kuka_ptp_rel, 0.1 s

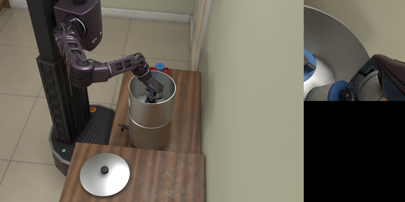R joints 108 52 -117 122 52 -68 70, 496 -178 211, 3 -21 -98, 99 14 0, 0, tips 18 37 67, 15 37 103, 5 36 62, -8 34 55, -19 32 51. Torso joints 660. Base. Camera 841 -1196 1368, -22 64 -74, 93 38 4

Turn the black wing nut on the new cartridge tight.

PTP_REL {A1 0.33, A2 2.16, A3 -0.25, A4 1.61, A5 -0.45, A6 -0.13, A7 -0.66}
